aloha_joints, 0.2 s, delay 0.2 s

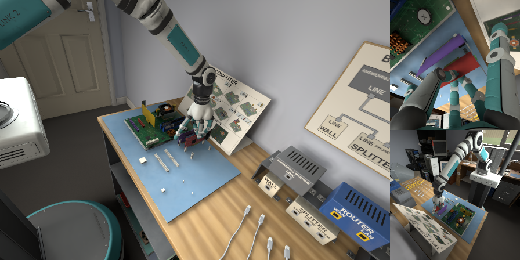R joints 11 45 87 -13 46 88, 655 -159 86, 0 -17 -99, -1 -99 17, 0, tips 0 -5 144, 100 -33 140, 5 6 148, -6 7 147, -97 -32 141. Torso joints 672. Base. Camera 206 -556 581, 57 54 -62, 77 -62 17
[0.195, 0.793, 1.517, -0.230, 0.808, 1.539, 0.00, 0.000, -0.005, 0.144, 0.100, -0.033, 0.140, 0.005, 0.006, 0.148, -0.006, 0.007, 0.147, -0.097, -0.032, 0.141, 0.672, 0.000, 0.000, 0.000]

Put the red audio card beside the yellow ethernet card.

[0.176, 0.665, 1.578, -0.213, 0.864, 1.437, 0.05, 0.000, 0.012, 0.133, 0.097, -0.032, 0.141, -0.007, -0.010, 0.133, 0.006, -0.009, 0.134, -0.093, -0.030, 0.144, 0.672, 0.000, 0.000, 0.000]
